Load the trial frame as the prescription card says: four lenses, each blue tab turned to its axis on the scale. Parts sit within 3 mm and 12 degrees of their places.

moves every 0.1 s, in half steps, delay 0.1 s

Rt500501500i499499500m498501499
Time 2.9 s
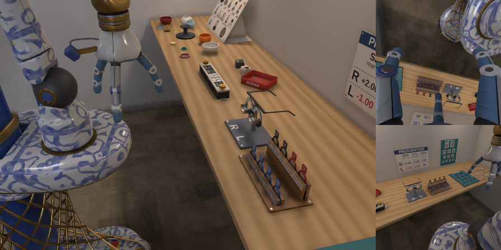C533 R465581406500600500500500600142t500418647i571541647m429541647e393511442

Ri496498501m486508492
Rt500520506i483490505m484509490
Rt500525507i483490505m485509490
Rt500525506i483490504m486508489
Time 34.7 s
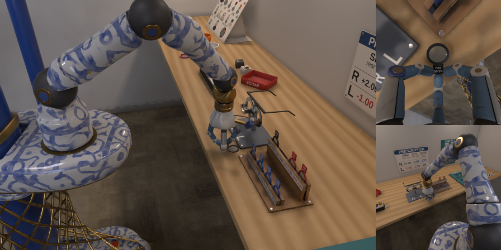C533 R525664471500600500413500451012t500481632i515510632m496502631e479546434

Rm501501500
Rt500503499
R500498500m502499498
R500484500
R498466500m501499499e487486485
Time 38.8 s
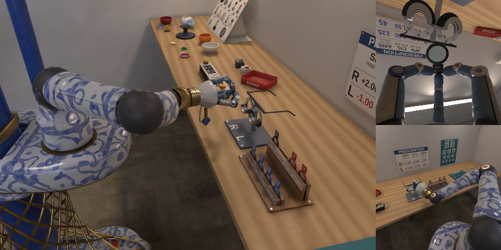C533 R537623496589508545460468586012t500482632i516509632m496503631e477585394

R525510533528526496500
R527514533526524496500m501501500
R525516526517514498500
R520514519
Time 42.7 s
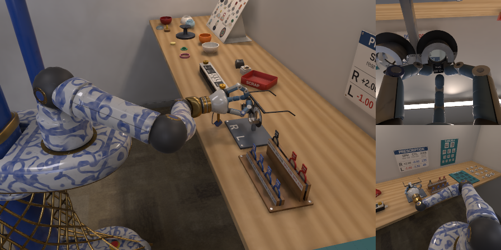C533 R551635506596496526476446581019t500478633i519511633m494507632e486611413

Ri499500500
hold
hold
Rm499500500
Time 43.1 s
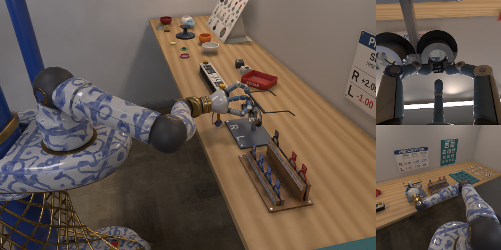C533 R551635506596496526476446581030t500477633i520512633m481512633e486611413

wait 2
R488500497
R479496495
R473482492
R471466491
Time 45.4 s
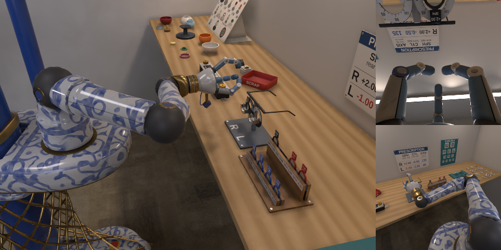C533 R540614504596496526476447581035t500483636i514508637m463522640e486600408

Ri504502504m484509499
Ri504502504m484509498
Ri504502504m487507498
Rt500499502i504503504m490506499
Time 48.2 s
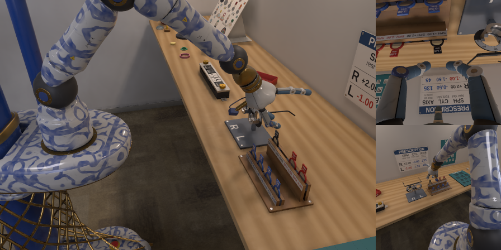C533 R564628460555582514526467591093t500474647i523513647m404555628e464530436

R466470584491496531500e497498571
R463468579492496527500e493500562
R463468569493496521500e492500552
R466470558494496517500e492500541
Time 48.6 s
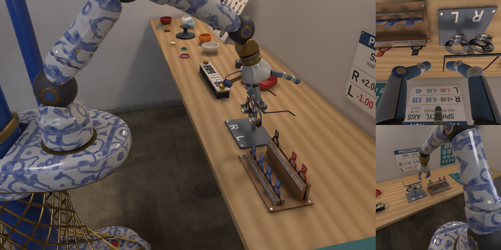C533 R557621477535593508529481594093t500474647i523513647m404555628e464529452

R473476545497496514500e493500531
R480484530498498510500
R490492516
R497496505500498502500
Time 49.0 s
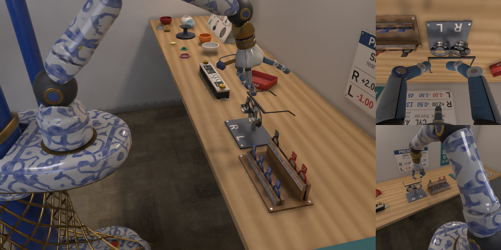C533 R551616487525597506529486595093t500474647i523513647m404555628e462529458

hold
hold
R504500484
R511500463
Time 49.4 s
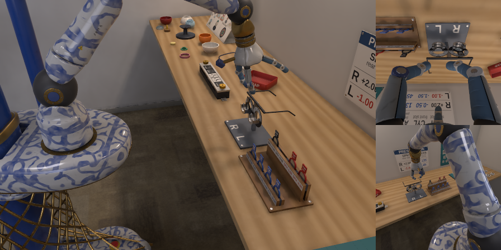C533 R550616487525597506528487595093t500474647i523513647m404555628e462529459

R523502440
R533502422500502502500
R541502407499502506500
R545502398498502508500
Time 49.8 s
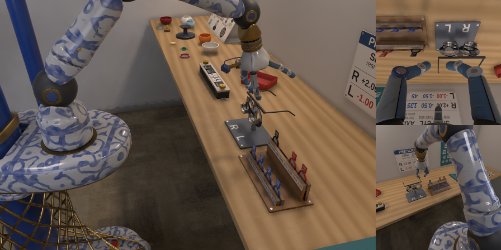C533 R554616476524597506529487595093t500474647i523513647m404555628e464530454

R547504396498502510500
R545502396496502509500
R545502396496502507500
R545506398496502507500
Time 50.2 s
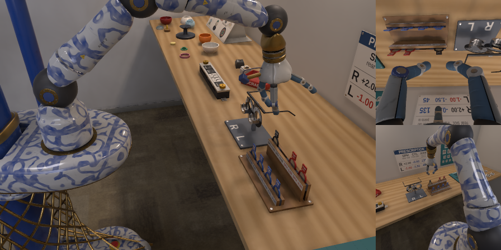C533 R564617454517598504531490595093t500474647i523513647m404555628e473538445

R543520407498502508500
R539538423498502508500
R528554451
R518564477498500501500
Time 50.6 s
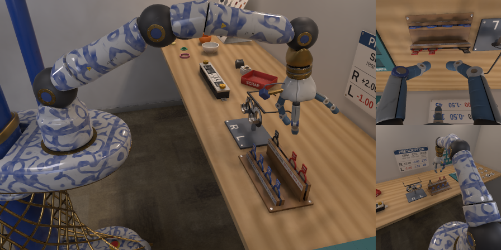C533 R572621434511599503532493594093t500474647i523513647m404555628e484555437

R510554494
R506540499
R502518500
hold
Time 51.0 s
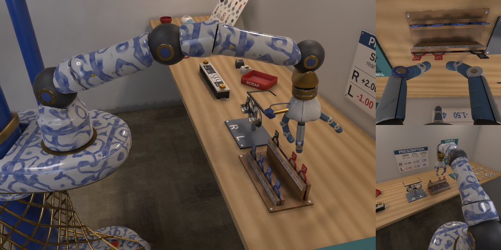C533 R575632431510599502532495594093t500474647i523513647m404555628e488563436

R500500500
hold
hold
R500508502
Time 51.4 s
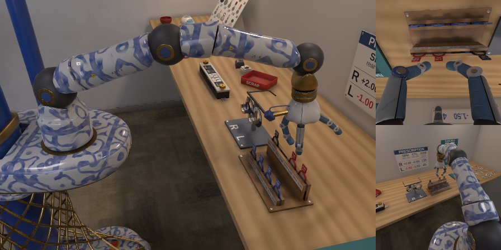C533 R575633431510599502532495594093t500474647i523513647m404555628e488563436

R500520502
R502526500
R502526500
R500524500
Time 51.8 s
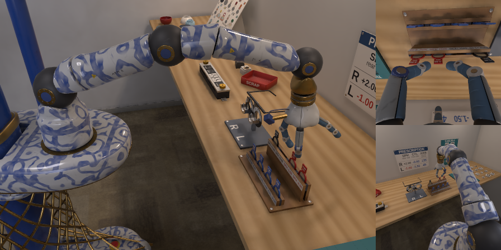C533 R575637431510599502532495594093t500474647i523513647m404555628e488564436

R500518500
hold
hold
hold
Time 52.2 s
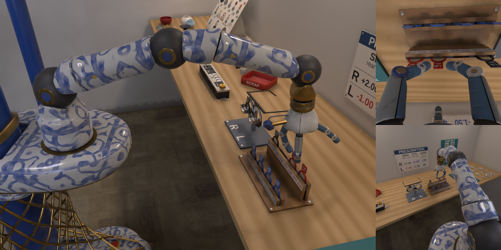C533 R575641431510599502532495594093t500474647i523513647m404555628e489565436

Rt500509500i492495500
hold
hold
hold
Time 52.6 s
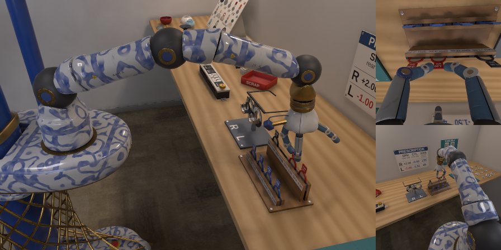C533 R575640431510599502532495594084t500481647i517510647m404555628e489565436

Rt500503499i496497499
Rt500505498i494495498
Rt500506498i493494497
Ri493493497
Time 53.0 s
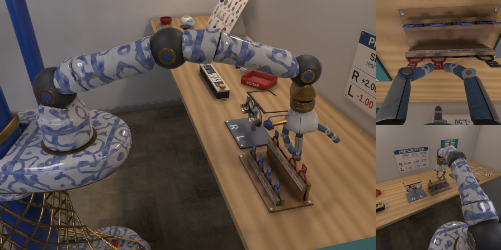C533 R575640431510599502532495594082t500482647i515510647m404555628e489565436

Rt500506498i493491496
Rt500506497i493490494
hold
hold
R500486500
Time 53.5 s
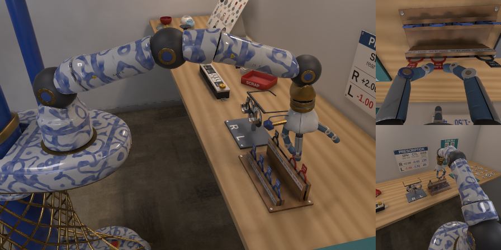C533 R575640431510599502532495594082t500482647i515510646m404555628e489565436

R498470500
R494456499
R490446500
R484432508
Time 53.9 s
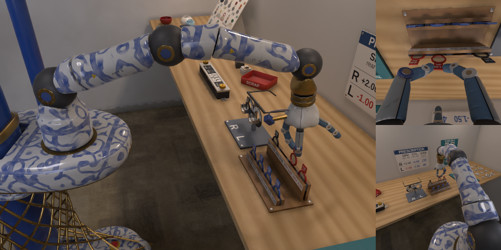C533 R575635431511599502532495594082t500482647i514509646m404555628e488562436

R476422523500498498500
R469440552501498496500
R465466578503498497500
R465484595503498497500
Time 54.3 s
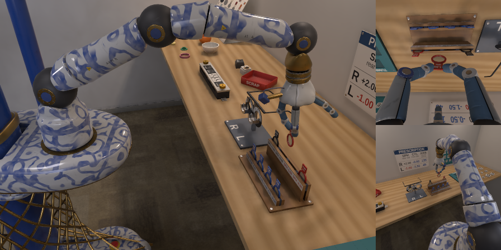C533 R570621437512599502531494595082t500482647i514509646m404555628e482550438

R465492596501498496500
R465496596501498496500
R465496596503498497500
R465496596503498495500
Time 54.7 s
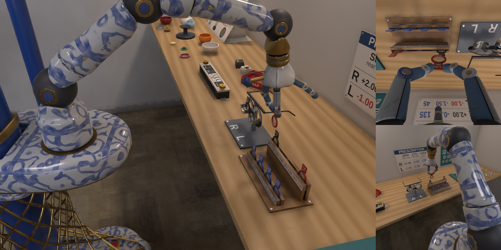C533 R563619457515599503530492595082t500482647i514509646m404555628e474540447

R465496596503498495500
R467500597503498497500
R472510590
R484532566
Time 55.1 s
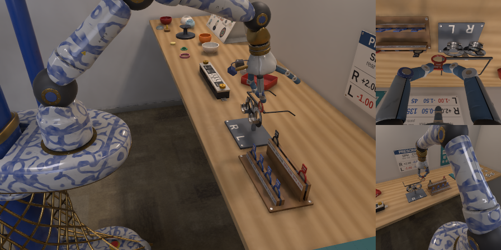C533 R556619478519598505528489595082t500482647i514509646m404555628e469534455

R497548540500498498500
R504546519
R504532507
R502518500
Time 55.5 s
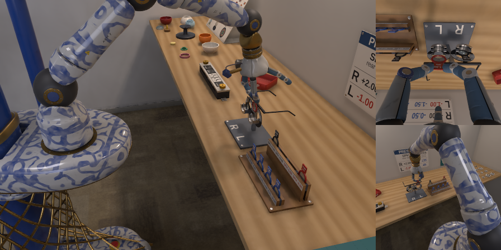C533 R554627488520598506527489596082t500482647i514509646m404555628e470537460

hold
R500500498
hold
hold
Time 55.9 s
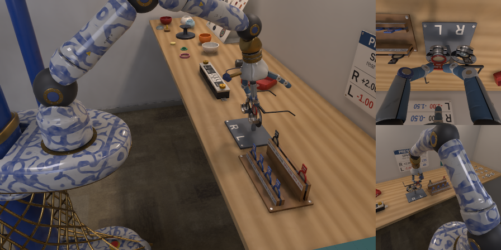C533 R555629488520598506527489596082t500482647i514509646m404555628e471538460

R503506503495498503500
R507514504489498504500
R507520504491498502500
R503518503
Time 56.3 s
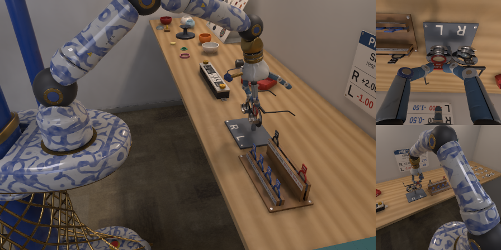C533 R556631489518598502527493596082t500482647i514509646m404555628e473540462

R500516498
R500516500
R500516500
R500514500
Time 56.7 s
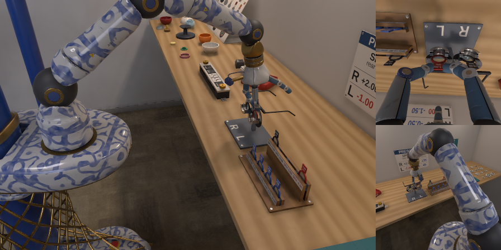C533 R556634489518598501526494596082t500482647i514509646m404555628e474542463

hold
hold
hold
hold
Rt500491500i508505500
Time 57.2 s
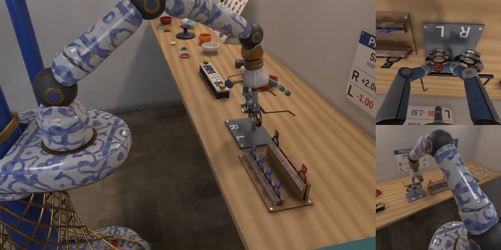C533 R556636489518598501526494596082t500482647i514509646m404555628e474543463

Rt500488499i507504498
Rt500489498i507504498
Rt500495500i507504500
Rt500501501i503501502
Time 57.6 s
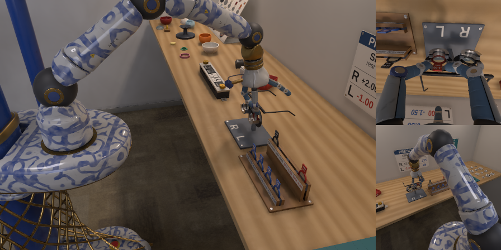C533 R556636489518598501526494596093t500471646i520513644m404555628e474543463

Rt500503501
hold
Rt500502500
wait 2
R496486499e492492506
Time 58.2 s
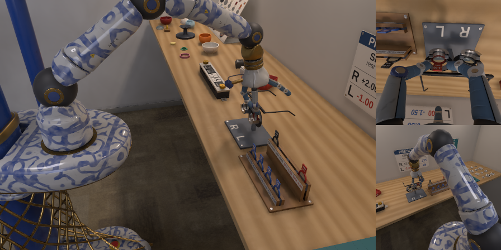C533 R556636489518598501526494596094t500473646i523514646m404555628e474543463

R491470496
R483454484
R482446465500502498500
R485464435502504499500
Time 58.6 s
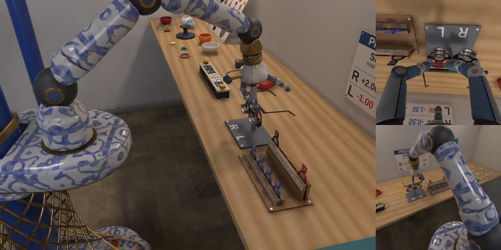C533 R554631488518598501526494596094t500474646i523514646m404555628e471539463

R489488407502504499500
R494500394502504499500
R494506396502504499500
R495524410502504499500
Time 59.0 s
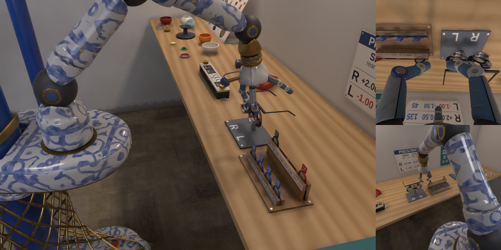C533 R552626470520598502529492595094t500474646i523514646m404555628e466532453

R498544430502504499500
R502558457502502499500
R504562482
R505552497
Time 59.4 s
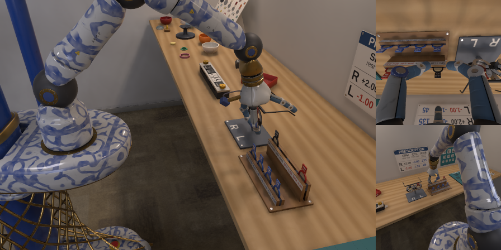C533 R551634455522598504531489595094t500474646i523514646m404555628e467532446

R504536501
R502516500
R500504500
hold
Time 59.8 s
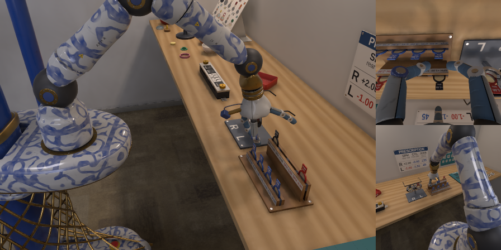C533 R552643455522598504531489595094t500474646i523514646m404555628e471536445

hold
R498510500500502500500
R496520499
R496526499
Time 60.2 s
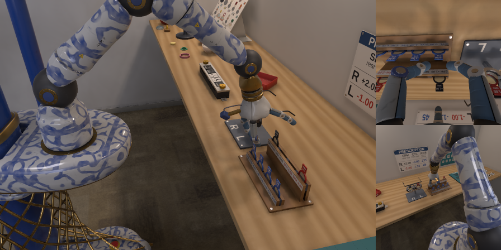C533 R551644455522598504531489594094t500474646i523514646m404555628e471536446

R498526500500500498500
R500522500
R500518500
hold
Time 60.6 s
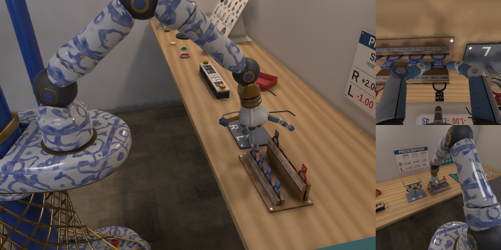C533 R551649455523597504531489594094t500474646i523514646m404555628e473538446

R498502500
hold
hold
Rt500509500i492495500
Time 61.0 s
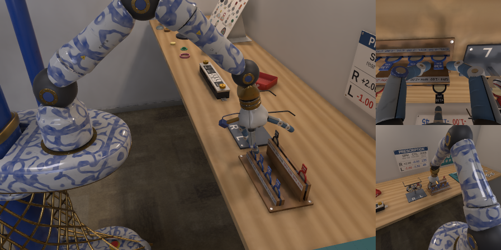C533 R551650455523597504531489594094t500474646i523514646m404555628e473538446

R500500500
Ri493496500
hold
Rt500503500i496497500
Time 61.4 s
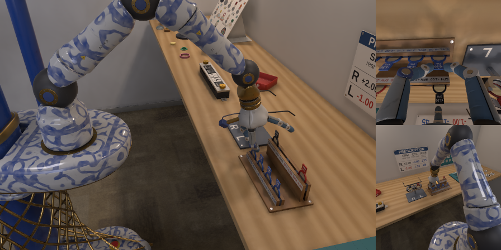C533 R551650455523597504531489594084t500481647i517510647m404555628e473539446

Rt500504499i494495499
Rt500505499i493493498
Rt500506499i493492497
Rt500506498i493491495
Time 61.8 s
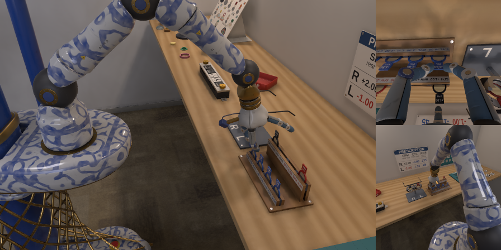C533 R551650455523597504531489594082t500482647i515510648m404555628e473538446

Rt500506497i493490494
hold
hold
R500484500
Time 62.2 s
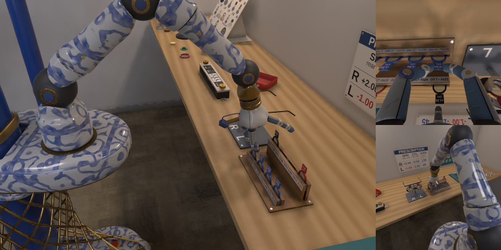C533 R551650455523597504531489594082t500482647i515509647m404555628e473539446

R500468500
R498450500
R498436501
R495416505
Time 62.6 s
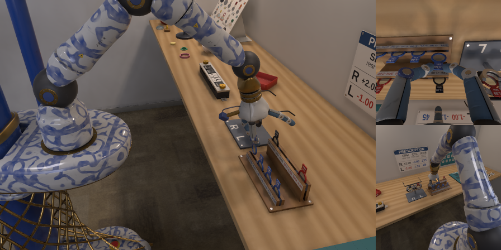C533 R551642455523597504531489594082t500482647i514509647m404555628e471536445

R492404515
R491418545500498498500
R490442578
R490466601500498498500
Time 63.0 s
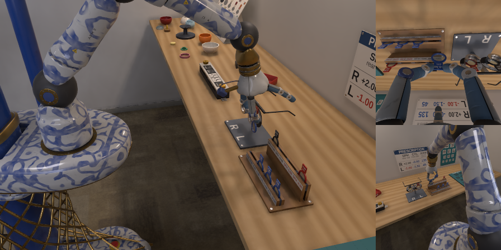C533 R549625461524597504531488594082t500482647i514509647m404555628e463528447

R491478609500498498500
R490486611500498498500
R490488611500498498500
R490488611500498498500
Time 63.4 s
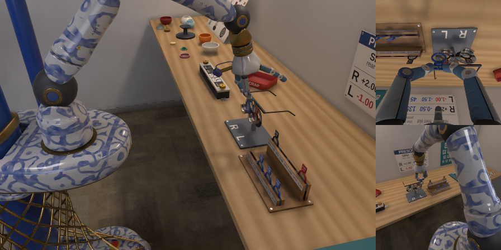C533 R548620484525597505529488595082t500482647i514509647m404555628e461528456

R491494605500498498500
R497520583500498498500
R505544555
R508548527
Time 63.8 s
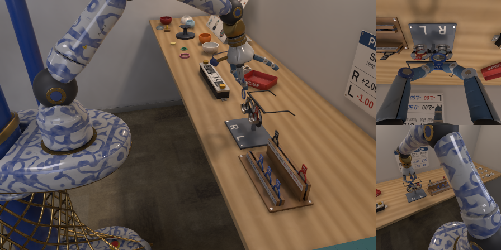C533 R547622504526596505528488595082t500482647i514509647m404555628e462531466

R508536510
R504518501
hold
hold
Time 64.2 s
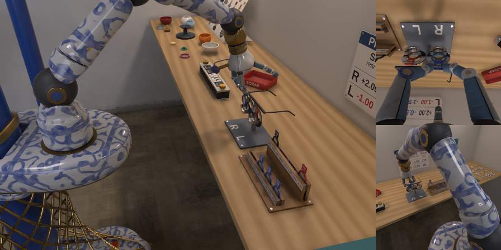C533 R548629506526596505528488595082t500482647i514509647m404555628e466535469

R498500500
hold
R500500500
R504508501496498501500
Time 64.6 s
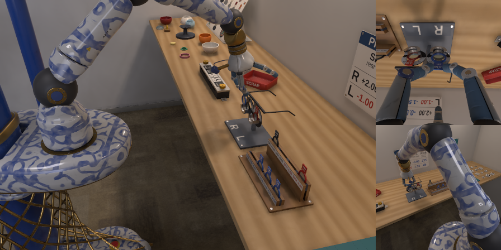C533 R548629506526596505528488595082t500482647i514509647m404555628e466535469

R505516503492496500500
R503520503494496501500
R500518500
R500516498
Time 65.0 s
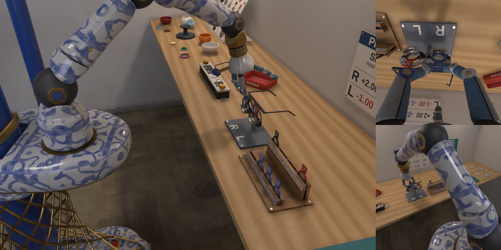C533 R549632507525597502526491596082t500482647i514509647m404555628e467538471

R500518500
R500516500
R500514498e500506510
Re498502510
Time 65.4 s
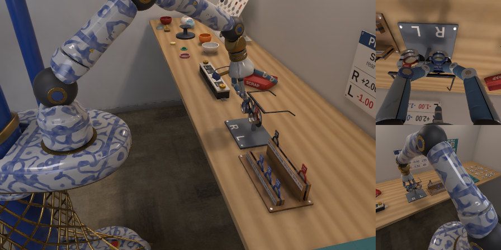C533 R549636506525597502526491596082t500482647i514509647m404555628e468539471

R498502501
hold
R500500500
Rt500490500i508505500
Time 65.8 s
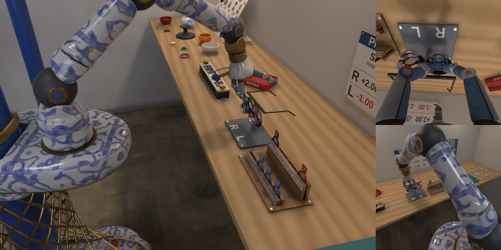C533 R549636506525597502526491596082t500482647i514509646m404555628e468539473

Rt500489499i507504499
Rt500491497i507504498
Rt500494499i506504500
Rt500500501i503502501
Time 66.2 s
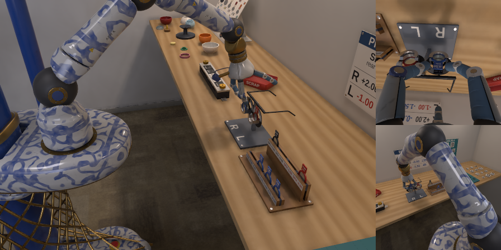C533 R549636506525597502526491596093t500471645i521513645m404555628e468539473

Rt500502502i501500502
Rt500503501
Rt500502500
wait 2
R503498507
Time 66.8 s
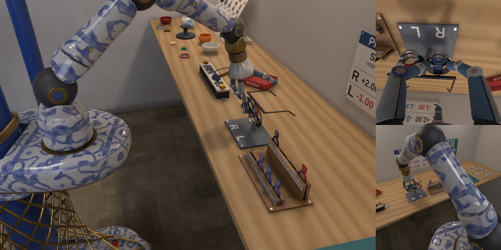C533 R549636506525597502526491596094t500473647i523513647m404555628e468539473

R503496513
R502496517
R498496518
R495498519
